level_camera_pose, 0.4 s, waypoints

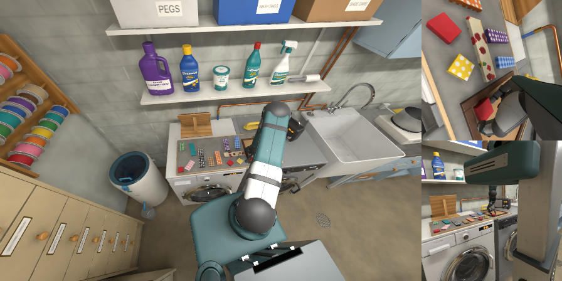R 316 921 553, 46 88 -9, -33 26 91, 27, tips 15 18 124, 15 76 125, 6 44 74. Base. Camera 958, 0 79 61, 100 0 0
R579730388546588491467526591027t500500500i500500500m500500500 B500500500

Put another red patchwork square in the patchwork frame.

hold
